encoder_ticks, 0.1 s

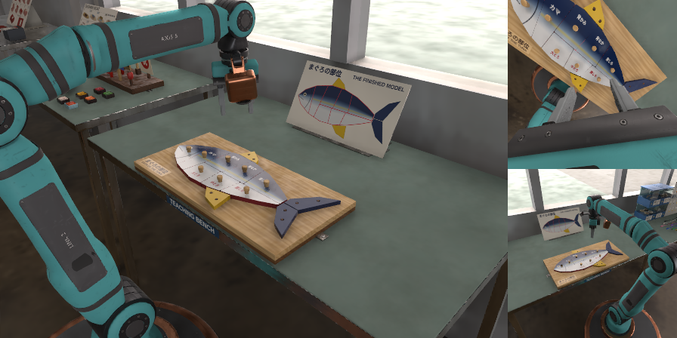R joints 13 -18 107 0 91 126, 462 -93 252, 0 0 -100, 65 -76 0, 60. Base. Camera -371 -709 663, 72 49 -49, 55 -83 -3
2198,1847,3260,2050,3083,3486,60,0,0,2048

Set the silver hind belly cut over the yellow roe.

done
